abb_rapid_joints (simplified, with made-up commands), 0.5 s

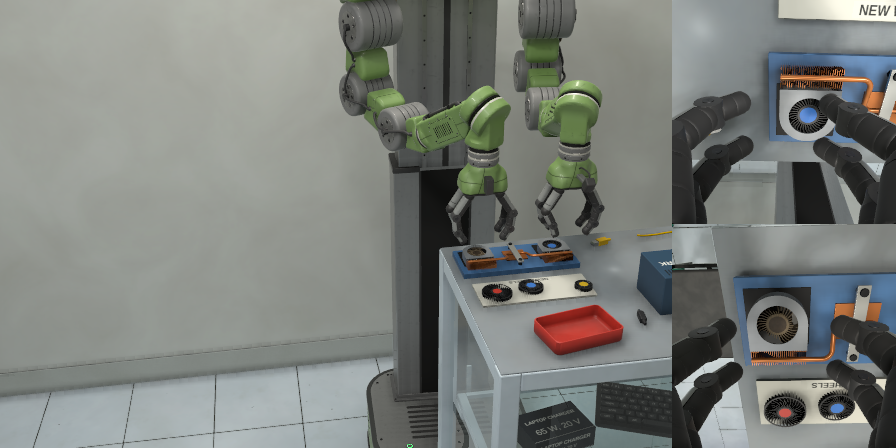R joints -25 -10 75 53 104 165 36, 468 -18 75, 0 0 -100, -6 100 0, 65, tips 18 -41 147, 18 41 146, -18 41 146, -18 -41 146. L joints -6 -25 89 52 112 158 -149, 467 157 76, 0 0 -100, 6 -100 0, 47, tips 18 32 147, 18 -31 147, -18 -31 147, -18 31 147. Torso joints 833. Base. Camera 1938 -342 836, -90 2 -44, 5 100 -5
T_ROB_R: MoveAbsJ [-25.0,-9.8,75.2,53.0,104.4,165.1,35.9], v10, fine, tool0;
T_ROB_R: g_MoveTo 65.2;
T_ROB_R: Set_thumb [18.4,-40.5,146.8];
T_ROB_R: Set_index [18.4,40.6,146.5];
T_ROB_R: Set_middle [-18.4,40.6,146.5];
T_ROB_R: Set_ring [-18.4,-40.7,146.5];
T_ROB_L: MoveAbsJ [-5.9,-24.6,89.4,51.5,111.6,157.8,-148.9], v10, fine, tool0;
T_ROB_L: g_MoveTo 47.0;
T_ROB_L: Set_thumb [18.4,31.7,146.5];
T_ROB_L: Set_index [18.4,-31.3,146.7];
T_ROB_L: Set_middle [-18.4,-31.3,146.7];
T_ROB_L: Set_ring [-18.4,31.2,146.7];
Set_torso [833.2];
Set_base [0.0,0.0,0.0];

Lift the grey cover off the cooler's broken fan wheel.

T_ROB_R: MoveAbsJ [-24.1,-10.9,70.6,54.6,116.5,152.3,46.7], v80, fine, tool0;
T_ROB_R: g_MoveTo 65.1;
T_ROB_R: Set_index [18.4,40.9,147.1];
T_ROB_R: Set_middle [-18.4,40.9,147.1];
T_ROB_R: Set_ring [-18.4,-40.9,147.1];
T_ROB_L: MoveAbsJ [-5.9,-24.6,89.5,51.4,111.6,157.8,-148.9], v10, fine, tool0;
T_ROB_L: g_MoveTo 47.4;
T_ROB_L: Set_thumb [18.4,31.9,146.8];
T_ROB_L: Set_index [18.4,-32.0,147.0];
T_ROB_L: Set_middle [-18.4,-32.0,147.0];
T_ROB_L: Set_ring [-18.4,32.0,147.0];
